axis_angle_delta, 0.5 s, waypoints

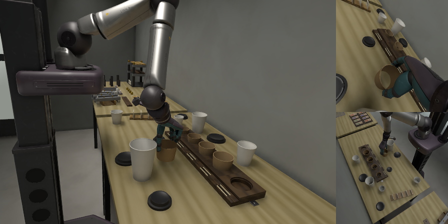R 366 -197 85, -1 0 -100, 87 49 -1, 76, tips 15 2 125, 23 93 126, 7 93 125, -10 41 59, -21 40 54. Base. Camera 68 -852 448, 39 87 -30, 92 -39 7

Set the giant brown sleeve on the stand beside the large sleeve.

position: 6.9 -11.2 2.3; rotation: -0.59 0.81 0.00 3.0; gripper: 6.0; thumb: 0.0 0.7 0.1; index: 0.0 -0.3 0.0; middle: 0.0 -0.3 0.1; ring: 0.0 0.1 -0.2; little: 0.0 0.2 -0.2
base: 0.0 0.0 0.0
